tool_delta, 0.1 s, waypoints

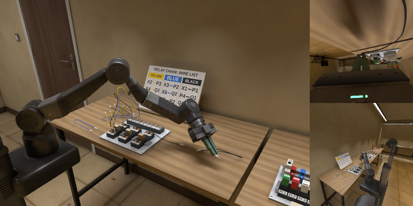R 223 602 843, 40 63 -67, 86 0 52, 5. Base. Camera 677, -2 39 92, 100 5 0

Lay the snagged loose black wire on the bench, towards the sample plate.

R509482573508497507495 B500500500
